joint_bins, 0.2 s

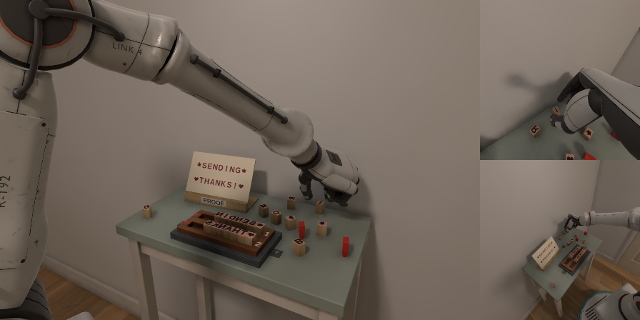R joints 2 12 110 6 12 31, 737 39 883, 29 43 -86, 84 -55 1, 22, tips 21 36 176, 22 97 178, 9 62 105, -14 57 94, -30 56 84. Torso joints 352. Base. Camera 115 -397 1238, 60 73 -33, 77 -64 -3

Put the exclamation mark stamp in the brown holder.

122 127 129 59 130 205 42 128 128 128 128 128 128 128 128 128 128 128 128 128 128 128 128 128 128 128
